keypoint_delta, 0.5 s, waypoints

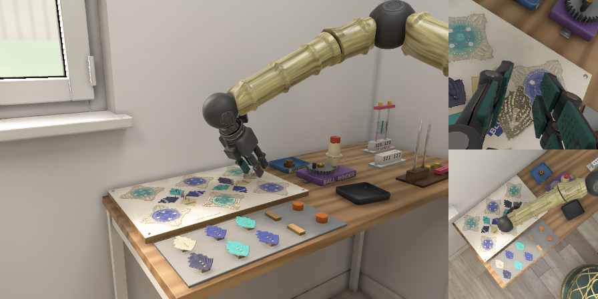R 87 304 924, 42 76 50, 77 0 -64, 35. Base. Camera 390, 0 27 96, 100 0 0

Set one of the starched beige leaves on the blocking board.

R470515563542501476515501463 B500500500
